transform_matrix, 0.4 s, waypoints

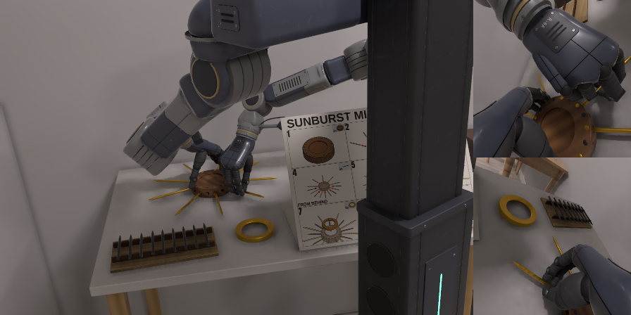R 470 -20 825, 1 1 -100, -31 95 0, 3, tips 15 38 125, 24 56 126, 7 56 126, -10 43 56, -22 42 51. L 574 12 832, 0 1 -100, -11 99 1, 96, tips 15 19 120, 21 -111 121, 4 -110 123, -13 -105 121, -28 -103 103. Base. Camera -626 634 1479, 79 -47 -40, -54 -84 -9
right matrix: -0.949 -0.314 0.014 0.470 -0.313 0.950 0.008 -0.020 -0.016 0.003 -1.000 0.825; gripper: 0.003; thumb: 0.015 0.038 0.125; index: 0.024 0.056 0.126; middle: 0.007 0.056 0.126; ring: -0.010 0.043 0.056; little: -0.022 0.042 0.051
left matrix: -0.993 -0.115 0.000 0.574 -0.115 0.993 0.006 0.012 -0.001 0.006 -1.000 0.832; gripper: 0.096; thumb: 0.015 0.019 0.120; index: 0.021 -0.111 0.121; middle: 0.004 -0.110 0.123; ring: -0.013 -0.105 0.121; little: -0.028 -0.103 0.103
base: 0.000 0.000 0.000

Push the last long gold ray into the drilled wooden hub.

right matrix: -0.949 -0.314 0.015 0.470 -0.314 0.950 0.007 -0.021 -0.016 0.002 -1.000 0.888; gripper: 0.010; thumb: 0.015 0.035 0.125; index: 0.024 0.060 0.126; middle: 0.007 0.060 0.126; ring: -0.010 0.042 0.058; little: -0.021 0.041 0.052
left matrix: -0.993 -0.116 0.001 0.574 -0.116 0.993 0.002 0.012 -0.001 0.002 -1.000 0.893; thumb: 0.015 0.027 0.115; index: 0.021 -0.121 0.115; middle: 0.004 -0.121 0.117; ring: -0.013 -0.118 0.114; little: -0.028 -0.116 0.093
